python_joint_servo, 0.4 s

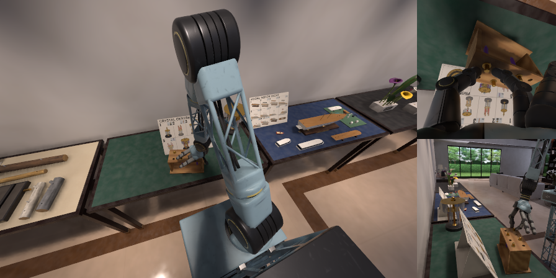R joints -12 29 -11 141 -38 -13 -51, 557 40 170, 35 7 -94, -8 100 5, 20, tips 0 -23 176, 30 125 157, 0 21 178, -30 125 157. Torso joints 664. Base. Head -22 48. Camera 13 174 964, 62 -25 -74, -38 -93 0
arm.servo_j([-0.218, 0.499, -0.185, 2.463, -0.671, -0.220, -0.885])
arm.gripper.move(0.020)
arm.move_thumb(0.000, -0.023, 0.176)
arm.move_index(0.030, 0.125, 0.157)
arm.move_middle(0.000, 0.021, 0.178)
arm.move_ring(-0.030, 0.125, 0.157)
torso.move(0.664)
base.move(0.000, 0.000, 0.000)
head.move(-0.385, 0.837)

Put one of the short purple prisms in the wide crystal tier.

arm.servo_j([-0.232, 0.513, -0.198, 2.461, -0.659, -0.234, -0.892])
arm.gripper.move(0.000)
arm.move_thumb(0.000, -0.015, 0.176)
arm.move_middle(0.000, 0.013, 0.178)
